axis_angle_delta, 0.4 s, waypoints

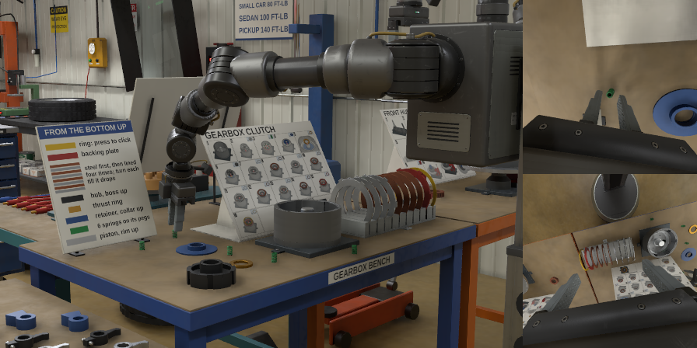R 356 -149 1272, 0 0 -100, 0 100 0, 110. L 710 318 860, 23 -6 -97, -94 26 -24, 28. Camera -720 1420 1268, 71 -69 -16, -70 -71 0

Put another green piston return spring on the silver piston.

right position: 0.0 0.0 0.0; rotation: 0.25 0.09 -0.97 0.1
left position: 0.4 -0.2 -2.0
